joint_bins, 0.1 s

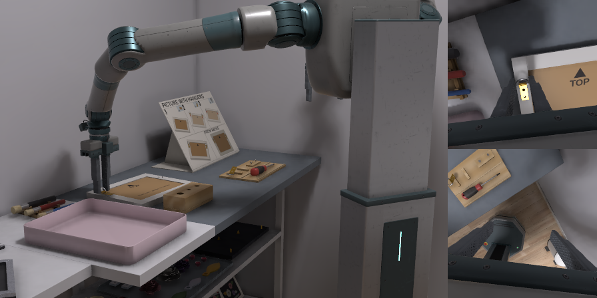R joints 127 27 -143 125 104 -46 76, 490 -180 296, 0 0 -100, 0 -100 0, 128. L joints 70 73 -108 74 -85 52 -146, 486 672 39, 1 0 -100, 54 -84 0, 29. Torso joints 872. Base. Camera -1403 1071 580, 89 -40 -21, -40 -91 0

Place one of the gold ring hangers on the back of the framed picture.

128 128 128 128 128 128 128 255 127 128 129 128 128 128 128 0 128 128 128 128
